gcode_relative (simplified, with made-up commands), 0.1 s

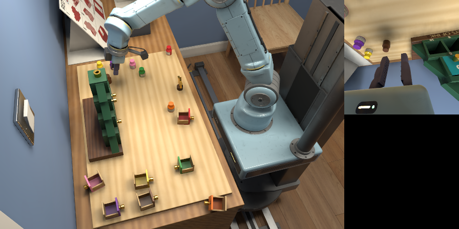R 548 -189 917, 23 1 -97, -5 100 0, 28. Camera 552 618 1678, -16 -59 -79, -97 25 0

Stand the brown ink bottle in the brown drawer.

G91 G1 X10.6 Y-10.1 Z-6.2 A-0.2 B1.4 C0.4 S28.2
